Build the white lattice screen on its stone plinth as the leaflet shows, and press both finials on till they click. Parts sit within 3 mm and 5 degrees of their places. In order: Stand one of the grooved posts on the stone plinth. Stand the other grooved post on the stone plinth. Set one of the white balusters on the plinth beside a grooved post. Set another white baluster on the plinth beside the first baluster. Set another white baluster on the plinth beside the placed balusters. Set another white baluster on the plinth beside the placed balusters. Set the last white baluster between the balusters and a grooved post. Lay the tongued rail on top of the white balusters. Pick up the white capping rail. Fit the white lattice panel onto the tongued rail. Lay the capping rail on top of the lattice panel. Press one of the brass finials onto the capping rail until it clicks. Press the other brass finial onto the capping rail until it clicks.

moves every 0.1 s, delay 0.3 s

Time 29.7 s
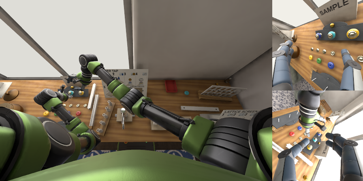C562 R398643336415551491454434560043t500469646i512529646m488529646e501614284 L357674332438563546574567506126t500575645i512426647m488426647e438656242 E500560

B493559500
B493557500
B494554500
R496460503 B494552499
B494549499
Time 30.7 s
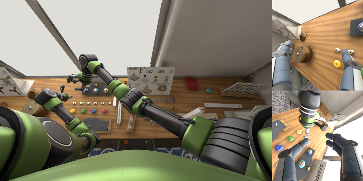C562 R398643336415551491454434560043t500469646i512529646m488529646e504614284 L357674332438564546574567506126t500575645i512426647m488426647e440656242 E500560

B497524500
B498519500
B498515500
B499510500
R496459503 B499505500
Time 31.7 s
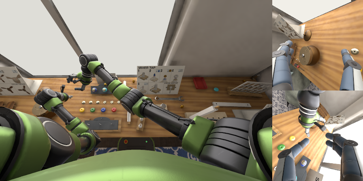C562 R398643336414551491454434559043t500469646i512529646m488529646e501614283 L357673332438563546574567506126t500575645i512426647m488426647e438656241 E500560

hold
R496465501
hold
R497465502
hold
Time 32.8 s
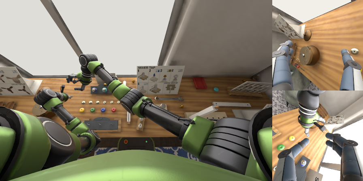C562 R398643336414550491455433559043t500469646i512529646m488529646e501614283 L357673332438563546574567506126t500575645i512426647m488426647e438656241 E500560

hold
R497465502506501507500t500504500i500497501m500497501
R503473502504504505500t500507498i500496499m500496499
R511483501501509502500t500503500i500497500m500497500
R522495501497514499500t500508498i500494499m500494499
R530505501494519496500t500499501i500500501m500500501
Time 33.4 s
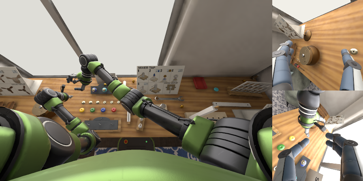C562 R398643336414550492455433559042t500469646i512529646m488529646e501614283 L357673332438563546574567506126t500575645i512426647m488426647e438656241 E500560

R538514500492524494500
R542519499490527493500
R545523498489528493500
R546527497488529493500
R548529496488529493500
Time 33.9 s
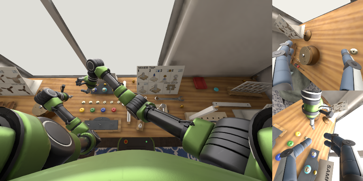C562 R409652336419559504463445575034t500474645i512525647m488525647e508625279 L357673332438563546574567506126t500575645i512426647m488426647e438656241 E500560

R548530495488530493500
R549530494487530494500
R548529494486530495500
R548529493486530496500
R547529493486530496500
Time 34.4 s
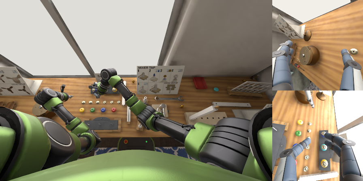C562 R429666335433571523495464593036t500473646i512526647m488526647e522641269 L357673332438563546574567506126t500575645i512426647m488426647e437656241 E500560

R546528493485530496500
R545526492485529496500
R544525493485529496500
R543524492485529496500
R542524493484529496500
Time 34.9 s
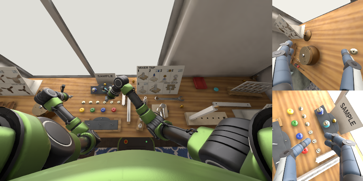C562 R452679334453582534540485591036t500473646i512526647m488526647e538651256 L357673332438563546574567506126t500575645i512426647m488426647e437656242 E500560

R540524492483529497500
R539524493483529497500
R537523493483528497500
R535523493483528496500
R533523493483528496500
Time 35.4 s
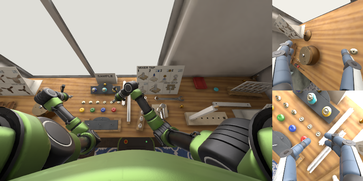C562 R468688331470591530571500570036t500473646i512526647m488526647e546655249 L357673332438563546574567506126t500575645i512426647m488426647e437656242 E500560

R530524493483528497500
R527524494483527497500
R521524495484525498500
R515523496486522498500
R508522496490515499500
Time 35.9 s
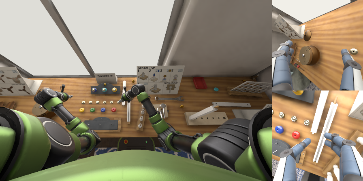C562 R483698329484598515594510533036t500473646i512526647m488526647e551656244 L357673332438563546574567506126t500575645i512426647m488426647e437656242 E500560

R504519497494509499500
R501513497
R500507498
R500503498
hold
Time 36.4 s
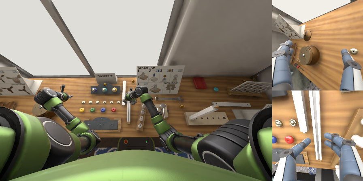C562 R490707327488599499599512503036t500473646i512526647m488526647e552656243 L357673332438563546574567506126t500575645i512426647m488426647e437656242 E500560

hold
hold
hold
R501501498
R501501499
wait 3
R499504497501501500500
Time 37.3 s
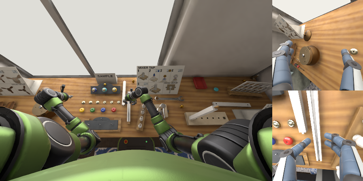C562 R490708327488599499599512502036t500473646i512526647m488526647e553656243 L357673332438563546574567506126t500575645i512426647m488426647e437656242 E500560

R498507497501501501500
R497513496
R497519497
R497527498
R497531498
R497531498
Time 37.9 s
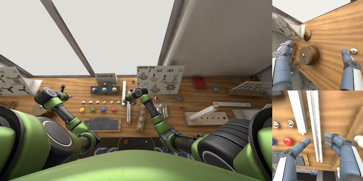C562 R489710327488599500599512501036t500473646i512526647m488526647e553656242 L357673332438563546574567506126t500575645i512426647m488426647e437656242 E500560

R497527498
R498518497
hold
hold
hold
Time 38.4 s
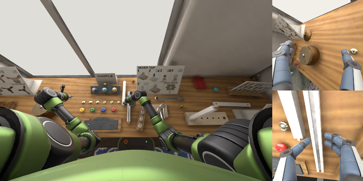C562 R488722327488599500599512501036t500473646i512526647m488526647e552656244 L357673332438563546574567506126t500575645i512426647m488426647e437656242 E500560

Rt500505500i500495500m500495500
Rt500506500i500494500m500494500
Ri500494500
Rt500501500i500494500m500494500
Rt500506498i500496499m500496499
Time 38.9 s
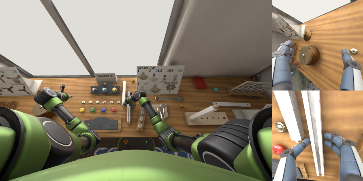C562 R488724327488599500599512501032t500475646i512524647m488524647e552656244 L357673332438563546574567506126t500575645i512426647m488426647e437656242 E500560

Rt500517493i500488495m500488495
Rt500526488i500482492m500482492
Ri500481492m500481492
Rt500525489i500479492m500480492
Ri500479491m500479491
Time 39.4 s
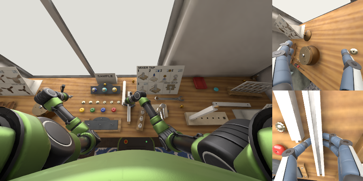C562 R488724327488599500599512501023t500480645i512520647m488520646e552656244 L357673332438563546574567506126t500575645i512426647m488426647e437656242 E500560

Rt500525489
Ri500478491
hold
R500495498
R501486498
R504474499501500502500
R510462499502500505500
R520452500503501509500
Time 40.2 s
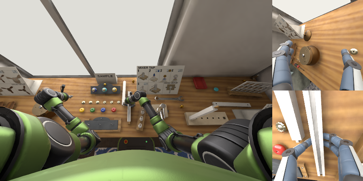C562 R488723327488599500599512501022t500481644i512520646m488520646e552656244 L357673332438563546574567506126t500575645i512426647m488426647e437656242 E500560

R533445501504503512500
R545445502504505513500
R555447503505508513500
R562452505505511511500
R566457506506514509500
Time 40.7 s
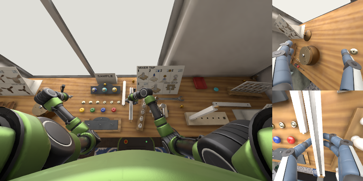C562 R495704328477597504597523500022t500481644i512520646m488520646e556657238 L357673332438563546574567506126t500575645i512426647m488426647e437656242 E500560

R569462506506515507500
R571466506507516505500
R574469505507517504500
R575471505508518502500
R576472504509518500500
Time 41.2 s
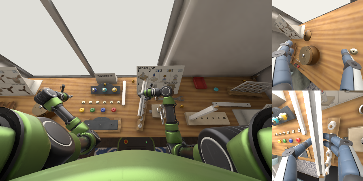C562 R521683331464592518591538486022t500481644i512520646m488520646e559657227 L357673333438563546574567506126t500575645i512426647m488426647e437656242 E500560

R576474503510518498500
R577475502510517496500
R578476500510517495500
R578476499510517494500
R579477498511518493500
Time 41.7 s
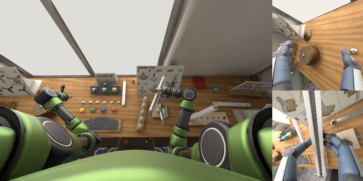C562 R552670334470587538585543469022t500481644i512520646m488520646e556657222 L357673333438563546574567506126t500575645i512426647m488426647e437656242 E500560

R579478496511518492500
R579479495511517492500
R579479493511516491500t500524490m500478491
R580480492511516490500
R580481490511516489500
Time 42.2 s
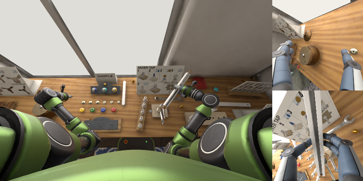C562 R584659334489581557579542455022t500481644i512520646m488520646e555657225 L357673333438563546574567506126t500575645i512426647m488426647e437656242 E500560

R580482489512516489500
R580484486512516489500
R580487484512516489500
R580491481513517488500
R579495478514519487500
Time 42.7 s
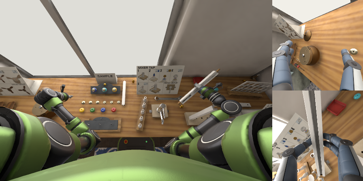C562 R617650332514570570574539445022t500481644i512520646m488520646e559657230 L357673333438563546574567506126t500575645i512426647m488426647e437656242 E500560

R578502474515520486500
R576507471515522484500
R573513468515524483500
R569518466513526482500
R564523465510528481500
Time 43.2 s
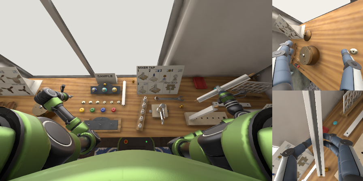C562 R653646323548547574565538434022t500481644i512520646m488520646e562657232 L357673333438563546574567506126t500575645i512426647m488426647e437656242 E500560

R560526465506529480500
R555529466502529480500
R551531468497529481500
R546534470493529482500
R540536473489528484500
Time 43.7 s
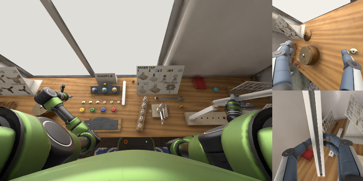C562 R680653309582519554546533418022t500481644i512520646m488520646e560657231 L357673333438563546574567506126t500575645i512426647m488426647e437656242 E500560

R533538477485526486500
R525538481483523489500
R518535486485518492500
R510531491490511496500
R505523494494506498500t500523490i500477490m500478490
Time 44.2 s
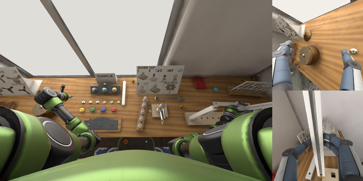C562 R695665298598503520519514403022t500481644i512520646m488520646e563657232 L357673333438563546574567506126t500575645i512426647m488426647e436656242 E500560

R503512496
hold
hold
L498502497500500500500
hold
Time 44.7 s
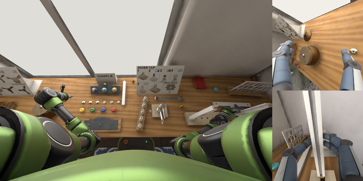C562 R699675295600498506506501400022t500481644i512519646m488519646e566657234 L357673333438563546574567506126t500575645i512426647m488426647e436656242 E500560

hold
hold
L499501498
hold
R500498497
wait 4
R500499496
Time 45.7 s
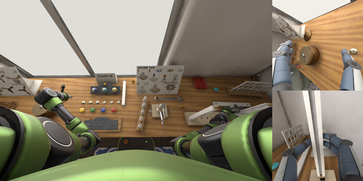C562 R698675295600499506506500400022t500480644i512519646m488519646e566657234 L357673333438563546573568506126t500575645i512426647m488426647e437656242 E500560

R499501494500500501500
R499503494
R500503495
R501503496
R501502497
R501502497
R501502497
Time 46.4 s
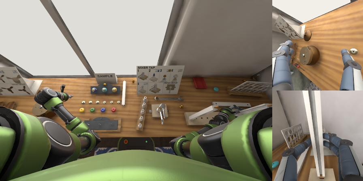C562 R698677295600500506506500400022t500480644i512519646m488519646e566657233 L357673333438563546573568506126t500575645i512426647m488426647e437656242 E500560

R501503497
R501504497
R501504497
R501505497
R501505496
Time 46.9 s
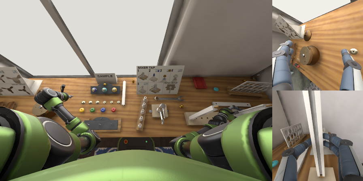C562 R698679295600500506506500400022t500480644i512519646m488519646e566657234 L357673333438563546573568506126t500575645i512426647m488426647e437656242 E500560

R501505496
R501505496
R501505496
R501503496
hold
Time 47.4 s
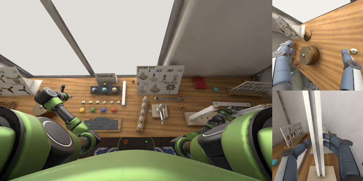C562 R698681295600500506506500400022t500480644i512519646m488519646e567657234 L357673333438563546573568506126t500575645i512426647m488426647e437656242 E500560

hold
hold
R502498497t500522491i500477489m500478490
hold
hold
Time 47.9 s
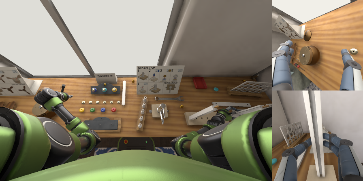C562 R698683295600499506506500400022t500480644i512519646m488519646e568657234 L357673333438563546573568506126t500575645i512426647m488426647e437656242 E500560

R501498496
hold
hold
R502498497
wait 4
R501499496t500513495i500487495m500487495
R501500496t500501500i500499500m500499500
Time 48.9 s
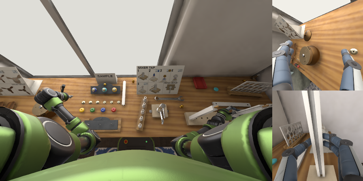C562 R698683295600500506506500400022t500480644i512519646m488519646e568657234 L357673333438563546573568506126t500575645i512426647m488426647e437656242 E500560

R500501495t500499500i500501500m500501500
Rt500498500i500502500m500502500
Rt500497500i500503500m500503500
Rt500493500i500508500m500508500
Rt500492500i500508500
Rm500506500
hold
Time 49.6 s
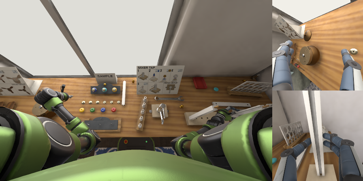C562 R698684295600500506506500400029t500476645i512522646m488523646e568657234 L357673333438563546573568506126t500575645i512426647m488426647e437656242 E500560

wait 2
Rt500500501
R497497496
R487497495
R477497495502499500500
R470497495504497501500
R468495498508492503500
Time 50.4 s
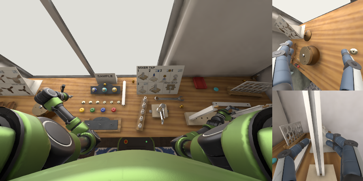C562 R698684295600500506506500400044t500469645i512530646m488530646e567657234 L357673333438563546573568506126t500575645i512426647m488426647e437656242 E500560

R469493503513486506500
R472490508517480509500
R474488512517476511500
R474486516515473513500
R474484519511471515500
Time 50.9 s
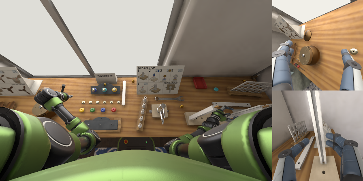C562 R685683296599503514514508401044t500469646i512530646m488530646e557657230 L357673333438563546573568506126t500575645i512426647m488426647e437656242 E500560

R474483521507470517500
R475482522502470517500
R475482523498470517500
R475481523493470517500
R474481523488471516500
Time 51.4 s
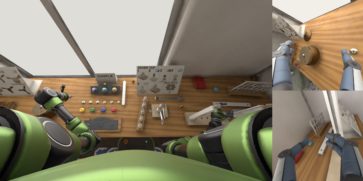C562 R673676305584515552545533417044t500469646i512530646m488530646e553657229 L357673333438563546573568506126t500575645i512426647m488426647e437656242 E500560

R473482522484473515500
R471482521480474513500
R468482520477476512500
R464483519474478509500
R458484518471481507500
